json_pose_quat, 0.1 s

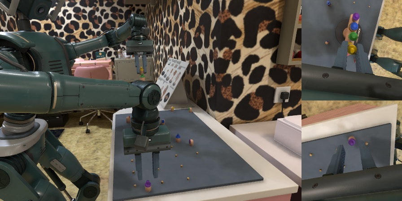R 405 -384 63, 0 0 -100, -100 -1 0, 29. L 441 -3 272, 0 -37 -93, -100 -1 0, 16. Base. Camera 355 -815 386, 14 95 -29, 99 -16 -3
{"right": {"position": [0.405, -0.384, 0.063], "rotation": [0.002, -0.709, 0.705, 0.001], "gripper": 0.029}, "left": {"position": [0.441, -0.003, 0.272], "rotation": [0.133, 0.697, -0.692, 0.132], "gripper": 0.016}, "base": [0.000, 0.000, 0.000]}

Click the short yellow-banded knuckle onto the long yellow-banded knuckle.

{"right": {"position": [0.405, -0.383, 0.063], "rotation": [0.001, -0.709, 0.705, 0.000]}, "left": {"position": [0.442, -0.003, 0.266], "gripper": 0.000}}
